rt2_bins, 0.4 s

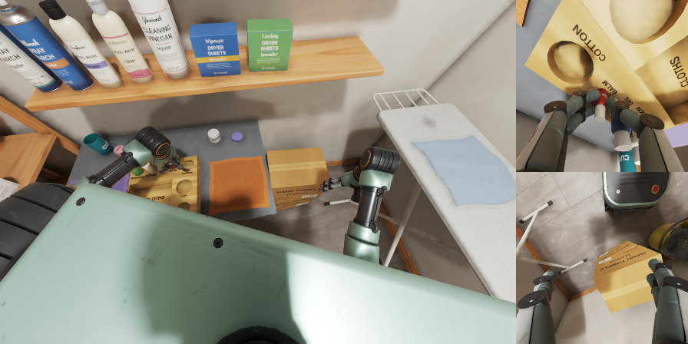R 432 -237 92, 0 0 -100, 0 100 0, 126, tips 0 -75 146, 12 74 147, -12 74 147. L 373 480 80, 13 29 -95, -93 36 -2, 8, tips 0 14 145, 12 -11 147, -12 -12 147. Base. Camera 114 18 728, 44 12 -89, 26 -97 0

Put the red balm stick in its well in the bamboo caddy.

0 128 128 128 128 128 128 0 128 128 128 128 128 128 128 128 128 128 128 127 128 128 128 226 128 139 132 128 119 131 128 118 131 128 128 128
